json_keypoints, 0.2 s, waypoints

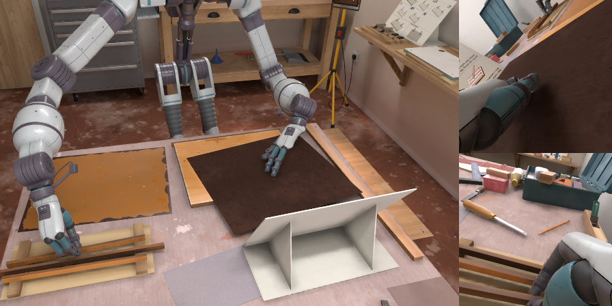R 803 -631 801, 9 31 -95, 95 -30 -1, 0, tips 21 46 153, 24 71 155, 9 54 86. L 625 166 742, 20 -7 -98, -56 81 -18, 35, tips 72 -128 92, 37 -177 120, 6 -190 126. Base. Camera 1673 -551 1678, -74 34 -57, 40 91 2
{"right": {"points": [791.9, -668.8, 914.6, 793.1, -628.3, 801.2, 812.2, -634.2, 801.1], "thumb": [21.2, 46.3, 152.8], "index": [24.5, 70.7, 154.9], "middle": [8.7, 53.7, 86.2]}, "left": {"points": [600.2, 175.2, 858.7, 609.1, 188.5, 736.6, 640.2, 144.1, 746.4], "thumb": [72.3, -127.9, 91.7], "index": [37.5, -177.1, 119.5], "middle": [6.2, -189.7, 125.8]}, "base": [0.0, 0.0, 0.000]}

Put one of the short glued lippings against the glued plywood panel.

{"right": {"points": [792.1, -668.5, 914.0, 793.7, -628.2, 800.6, 812.8, -634.1, 800.5], "thumb": [22.5, 56.8, 149.4], "index": [26.3, 59.4, 151.2], "middle": [8.6, 53.9, 83.6]}, "left": {"points": [602.0, 172.7, 853.6, 611.5, 184.5, 732.9, 634.6, 151.6, 738.3], "thumb": [73.1, -127.4, 92.0], "index": [38.3, -173.1, 123.9], "middle": [8.2, -182.5, 133.4]}, "base": [-0.3, 0.5, 0.000]}
